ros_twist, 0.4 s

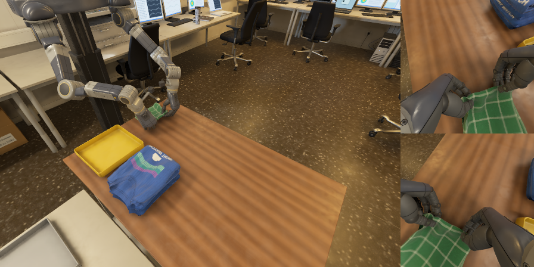R 560 -52 828, -51 38 -77, 84 1 -55, 0, tips 18 41 123, 20 56 125, 4 54 124, -13 50 121, -28 52 109. L 558 44 829, -49 -40 -77, -84 -1 54, 0, tips 17 -40 123, 21 -55 125, 4 -54 125, -13 -49 122, -28 -51 109. Base. Camera 1293 -529 1514, -46 57 -68, 77 64 1

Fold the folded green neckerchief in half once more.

right_twist: {linear: {x: -0.008, y: 0.000, z: 0.006}, angular: {x: 0.00, y: -0.01, z: 0.00}}
right_gripper: {position: 0.008}
right_thumb: {thumb_x: -0.005, thumb_y: -0.049, thumb_z: 0.016}
right_index: {index_x: 0.003, index_y: 0.031, index_z: 0.009}
right_middle: {middle_x: 0.000, middle_y: 0.020, middle_z: 0.006}
right_ring: {ring_x: 0.000, ring_y: 0.023, ring_z: 0.000}
right_little: {little_x: 0.001, little_y: 0.015, little_z: 0.000}
left_twist: {linear: {x: -0.008, y: -0.001, z: 0.007}, angular: {x: 0.00, y: 0.01, z: 0.00}}
left_gripper: {position: 0.008}
left_thumb: {thumb_x: -0.006, thumb_y: 0.049, thumb_z: 0.017}
left_index: {index_x: 0.001, index_y: -0.035, index_z: 0.011}
left_middle: {middle_x: -0.001, middle_y: -0.021, middle_z: 0.005}
left_ring: {ring_x: 0.001, ring_y: -0.022, ring_z: 0.000}
left_little: {little_x: 0.002, little_y: -0.018, little_z: 0.000}
cmd_vel: {linear: {x: 0.000, y: 0.000}, angular: {z: 0.000}}
